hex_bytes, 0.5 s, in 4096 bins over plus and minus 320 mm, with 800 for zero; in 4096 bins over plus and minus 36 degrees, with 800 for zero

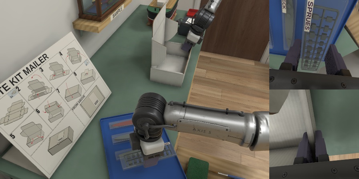R 265 593 998, -32 94 12, 33 0 94, 9. L 37 558 352, 0 100 0, 29 0 -96, 48. Base. Camera 1451, 0 66 75, 100 0 0

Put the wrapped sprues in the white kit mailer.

800800800800800800EDF9FF5837A680681C41881E800800800
